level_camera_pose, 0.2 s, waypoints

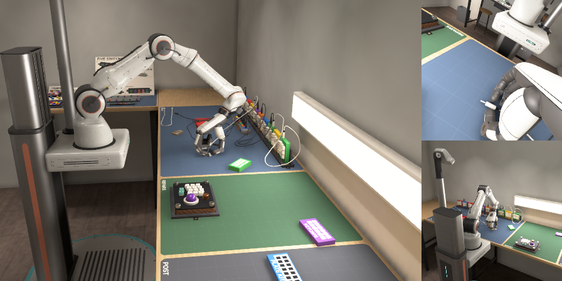R 1 660 1579, 5 98 -20, -98 1 -22, 8, tips 24 45 155, 25 88 157, 9 62 105, -14 57 94, -30 55 84. Base. Camera 659, 0 35 94, 100 -1 0
R500665645505598480402501478008t500500500i500500500m500500500r500500500l500500500 B500500500

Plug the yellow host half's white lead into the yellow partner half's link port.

R500666645505598480403501478008
